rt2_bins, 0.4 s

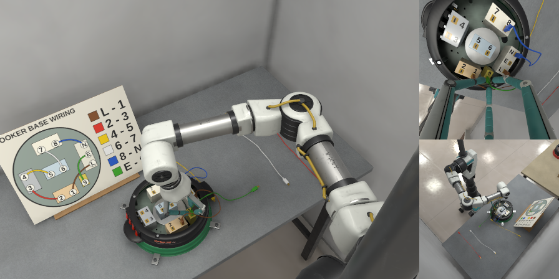R 477 -52 109, 0 -27 -96, 1 -96 27, 19, tips 0 -16 200, 14 8 199, -14 8 199. Base. Camera -43 218 1127, 54 -34 -77, -52 -85 1

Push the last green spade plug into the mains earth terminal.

0 128 122 161 126 125 121 231 128 131 128 126 127 128 130 127 128 128 128 128
